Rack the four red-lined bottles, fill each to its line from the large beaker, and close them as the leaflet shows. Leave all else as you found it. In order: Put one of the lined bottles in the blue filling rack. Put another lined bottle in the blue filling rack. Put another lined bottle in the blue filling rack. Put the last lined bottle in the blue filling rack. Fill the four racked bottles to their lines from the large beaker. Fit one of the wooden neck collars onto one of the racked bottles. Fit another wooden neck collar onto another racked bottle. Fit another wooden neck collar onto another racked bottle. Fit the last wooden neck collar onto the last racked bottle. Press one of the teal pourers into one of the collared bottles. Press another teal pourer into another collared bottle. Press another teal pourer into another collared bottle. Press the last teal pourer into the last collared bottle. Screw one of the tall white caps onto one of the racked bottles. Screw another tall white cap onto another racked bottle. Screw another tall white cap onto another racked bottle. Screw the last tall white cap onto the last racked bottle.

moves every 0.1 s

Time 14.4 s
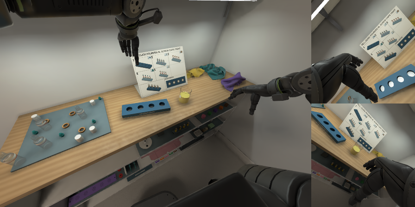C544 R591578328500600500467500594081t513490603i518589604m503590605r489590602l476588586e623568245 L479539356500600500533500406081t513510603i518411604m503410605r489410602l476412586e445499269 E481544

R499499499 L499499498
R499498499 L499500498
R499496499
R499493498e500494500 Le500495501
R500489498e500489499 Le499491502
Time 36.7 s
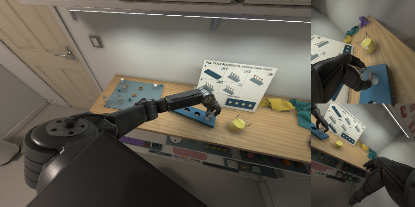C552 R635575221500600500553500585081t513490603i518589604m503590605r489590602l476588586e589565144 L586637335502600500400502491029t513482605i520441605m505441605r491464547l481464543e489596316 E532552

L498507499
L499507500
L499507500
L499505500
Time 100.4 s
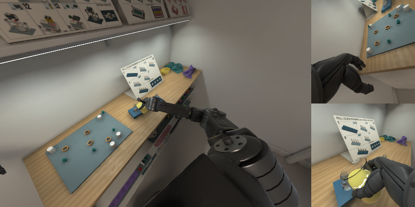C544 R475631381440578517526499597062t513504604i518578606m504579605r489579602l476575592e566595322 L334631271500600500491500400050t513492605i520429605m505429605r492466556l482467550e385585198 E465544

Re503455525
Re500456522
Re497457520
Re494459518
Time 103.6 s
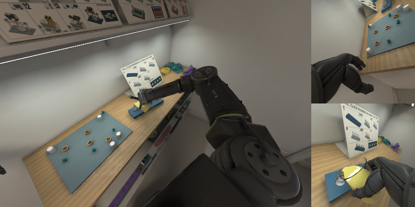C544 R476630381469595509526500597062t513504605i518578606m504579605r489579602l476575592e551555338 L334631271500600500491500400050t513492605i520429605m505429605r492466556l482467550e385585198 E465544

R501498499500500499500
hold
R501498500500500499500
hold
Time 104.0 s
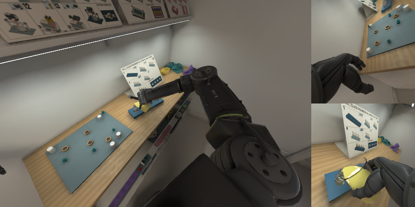C544 R476630381470595509526499597062t513504605i518578606m504579605r489579602l476575592e550555338 L334631271500600500491500400050t513492605i520429605m505429605r492466556l482467550e385585198 E465544

hold
R501498499500500499500
hold
hold
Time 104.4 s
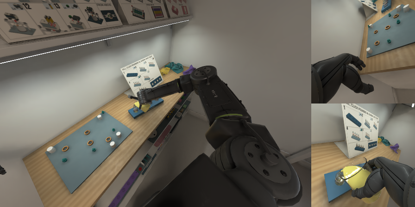C544 R476629381471595508526499597062t513504605i518578606m504579605r489579602l476575592e550555338 L334631271500600500491500400050t513492605i520429605m505429605r492466556l482467550e385585198 E465544

hold
R501498499500500499500
hold
hold
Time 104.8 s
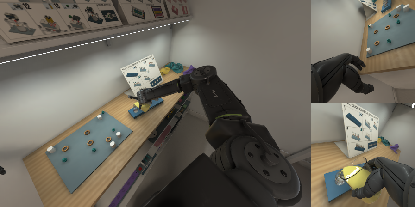C544 R476629381472596508526499597062t513504605i518578606m504579605r489579602l476575592e549555338 L334631271500600500491500400050t513492605i520429605m505429605r492466556l482467550e385585198 E465544

hold
hold
R501498499499500499500
hold
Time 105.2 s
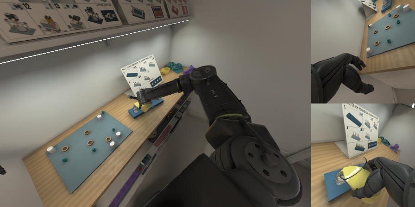C544 R476629381472596508526499597062t513504605i518578606m504579605r489579602l476575592e549555338 L334631271500600500491500400050t513492605i520429605m505429605r492466556l482467550e385585198 E465544

hold
R501498500
Re496497501
hold
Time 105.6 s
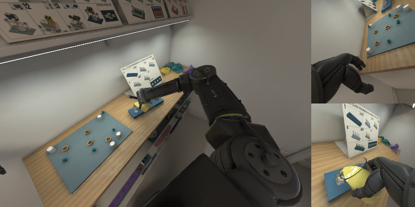C544 R476629381473596507526500597062t513504605i518578606m504579605r489579602l476575592e549554339 L334631271500600500491500400050t513492605i520429605m505429605r492466556l482467550e385585198 E465544

R501498499
hold
hold
hold
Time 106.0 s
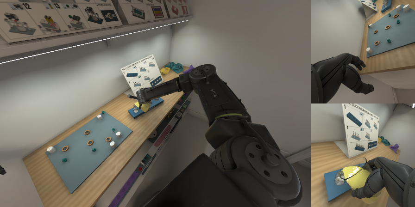C544 R476629381473596508526500597062t513504605i518578606m504579605r489579602l476575592e549554339 L334631271500600500491500400050t513492605i520429605m505429605r492466556l482467550e385585198 E465544

R501499499
hold
hold
hold
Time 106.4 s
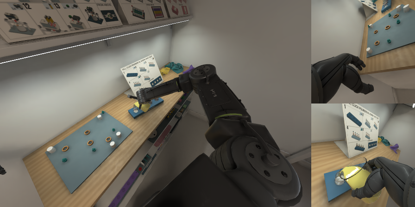C544 R476629381473596508526500597062t513504605i518578606m504579605r489579602l476575592e549554339 L334631271500600500491500400050t513492605i520429605m505429605r492466556l482467550e385585198 E465544

hold
hold
hold
R501498499500500499500
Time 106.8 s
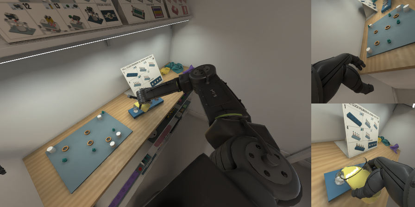C544 R476629381473596507526500597062t513504605i518578606m504579605r489579602l476575592e549554339 L334631271500600500491500400050t513492605i520429605m505429605r492466556l482467550e385585198 E465544

R501497499500500498500
hold
hold
hold
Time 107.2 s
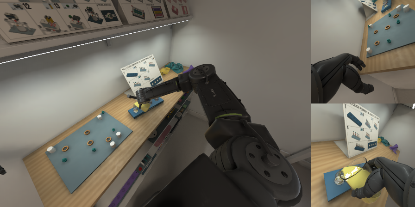C544 R476629381474596507526499597062t513504605i518578606m504579605r489579602l476575592e548553339 L334631271500600500491500400050t513492605i520429605m505429605r492466556l482467550e385585198 E465544

hold
hold
hold
R501499499500500501500
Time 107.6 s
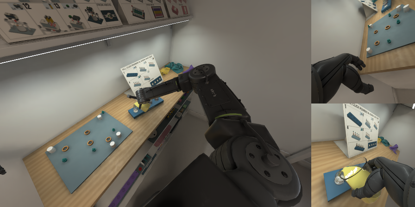C544 R476629381475596507526499597062t513504605i518578606m504579605r489579602l476575592e548553339 L334631271500600500491500400050t513492605i520429605m505429605r492466556l482467550e385585198 E465544

hold
hold
hold
hold
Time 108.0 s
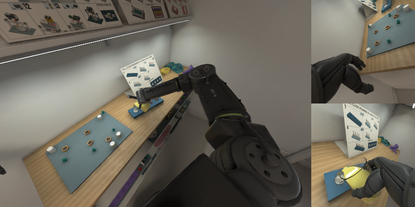C544 R476629381474596507526500597062t513504605i518578606m504579605r489579602l476575592e548554339 L334631271500600500491500400050t513492605i520429605m505429605r492466556l482467550e385585198 E465544

hold
hold
hold
hold
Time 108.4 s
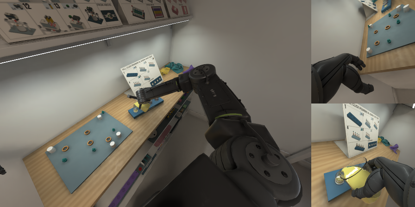C544 R476629381474596507526500597062t513504605i518578606m504579605r489579602l476575592e548554339 L334631271500600500491500400050t513492605i520429605m505429605r492466556l482467550e385585198 E465544

hold
hold
hold
hold
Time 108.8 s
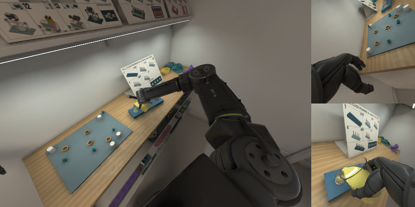C544 R476629381474596507526500597062t513504605i518578606m504579605r489579602l476575592e548554339 L334631271500600500491500400050t513492605i520429605m505429605r492466556l482467550e385585198 E465544

hold
hold
hold
hold
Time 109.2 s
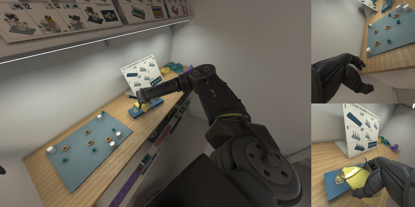C544 R476629381474596507526500597062t513504605i518578606m504579605r489579602l476575592e548554339 L334631271500600500491500400050t513492605i520429605m505429605r492466556l482467550e385585198 E465544

hold
hold
hold
hold
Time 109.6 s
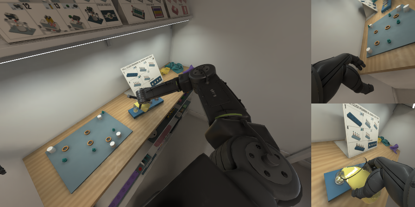C544 R476629381474596507526500597062t513504605i518578606m504579605r489579602l476575592e548554339 L334631271500600500491500400050t513492605i520429605m505429605r492466556l482467550e385585198 E465544

hold
hold
hold
hold
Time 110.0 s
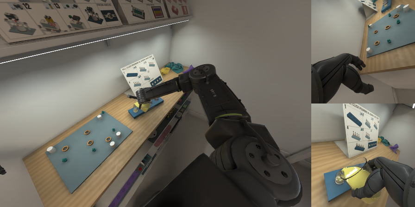C544 R476629381474596507526500597062t513504605i518578606m504579605r489579602l476575592e548554339 L334631271500600500491500400050t513492605i520429605m505429605r492466556l482467550e385585198 E465544

hold
hold
hold
hold
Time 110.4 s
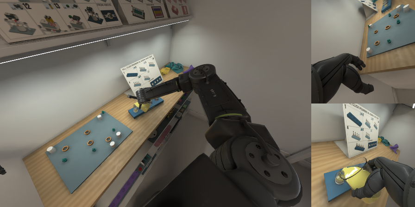C544 R476629381474596507526500597062t513504605i518578606m504579605r489579602l476575592e548554339 L334631271500600500491500400050t513492605i520429605m505429605r492466556l482467550e385585198 E465544

R501498499500500499500
hold
R501499500500500500500
R502501499501500504500
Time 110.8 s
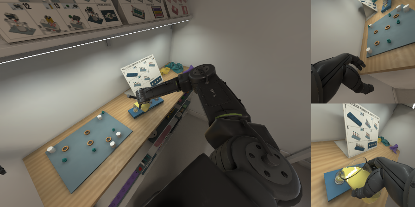C544 R476629381474596507526500597062t513504605i518578606m504579605r489579602l476575592e548553339 L334631271500600500491500400050t513492605i520429605m505429605r492466556l482467550e385585198 E465544

R503503499502500508500
R504505498503500512500
R505506499504500514500
R504505498503500511500
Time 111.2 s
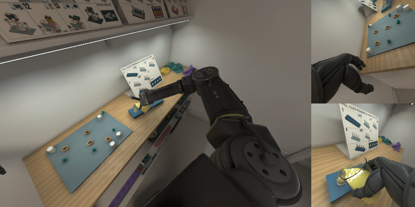C544 R476631381463592510526500597062t513504605i518578606m504579605r489579602l476575592e552556338 L334631271500600500491500400050t513492605i520429605m505429605r492466556l482467550e385585198 E465544

hold
hold
R501499499
hold
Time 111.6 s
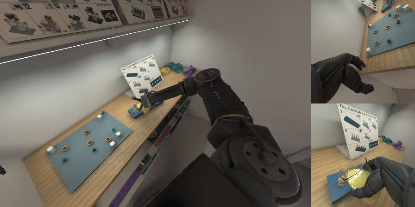C544 R477631381460591511526500597062t513504605i518578606m504579605r489579602l476575592e554557338 L334631271500600500491500400050t513492605i520429605m505429605r492466556l482467550e385585198 E465544

hold
hold
hold
hold
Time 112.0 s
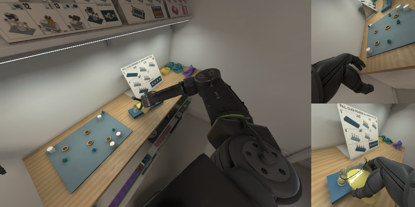C544 R477631381460591511526500597062t513504605i518578606m504579605r489579602l476575592e554557338 L334631271500600500491500400050t513492605i520429605m505429605r492466556l482467550e385585198 E465544

R501497499500500497500
R500495500499500494500
R500493500498500492500
R499493500498500491500
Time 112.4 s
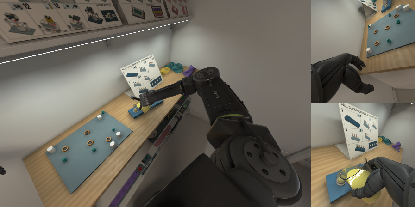C544 R477630381465593510526499597062t513504605i518578606m504579605r489579602l476575592e553556338 L334631271500600500491500400050t513492605i520429605m505429605r492466556l482467550e385585198 E465544

R499494499498500493500
R500496499
R501498499
hold
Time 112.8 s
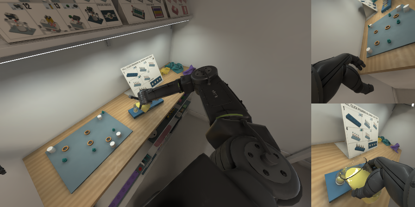C544 R476629381469595509526499597062t513504605i518578606m504579605r489579602l476575592e551555338 L334631271500600500491500400050t513492605i520429605m505429605r492466556l482467550e385585198 E465544

hold
hold
hold
hold
